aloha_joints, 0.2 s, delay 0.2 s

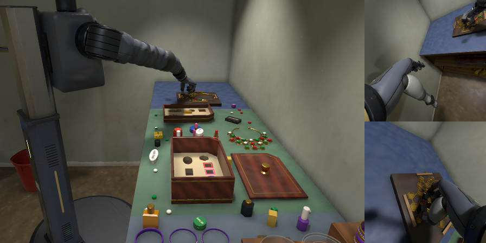R joints 73 -7 -95 35 47 -48 60, 726 39 812, 5 0 -100, 100 2 5, 9, tips 17 29 106, 18 62 107, 6 44 63, -10 42 56, -22 42 51. L joints -5 66 38 129 72 -96 23, 397 414 1063, 0 0 -100, -100 0 0, 96, tips 15 12 123, 21 -106 124, 4 -106 125, -13 -107 122, -28 -104 102. Torso joints 686. Base. Camera -352 -1050 1290, 64 67 -39, 73 -68 2
[-0.085, 1.147, 0.658, 2.259, 1.255, -1.677, 0.397, 1.00, 0.015, 0.012, 0.123, 0.021, -0.106, 0.124, 0.004, -0.106, 0.125, -0.013, -0.107, 0.122, -0.028, -0.104, 0.102, 1.270, -0.114, -1.662, 0.609, 0.819, -0.841, 1.053, 0.09, 0.017, 0.029, 0.106, 0.018, 0.062, 0.107, 0.006, 0.044, 0.063, -0.010, 0.042, 0.056, -0.022, 0.042, 0.051, 0.686, 0.000, 0.000, 0.000]

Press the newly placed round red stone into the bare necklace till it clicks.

[-0.085, 1.147, 0.657, 2.259, 1.255, -1.677, 0.398, 1.00, 0.015, 0.012, 0.123, 0.021, -0.106, 0.124, 0.004, -0.106, 0.125, -0.013, -0.107, 0.122, -0.028, -0.104, 0.102, 1.273, -0.110, -1.660, 0.616, 0.820, -0.846, 1.053, 0.10, 0.017, 0.030, 0.107, 0.017, 0.064, 0.108, 0.006, 0.044, 0.072, -0.010, 0.040, 0.064, -0.022, 0.040, 0.057, 0.686, 0.000, 0.000, 0.000]
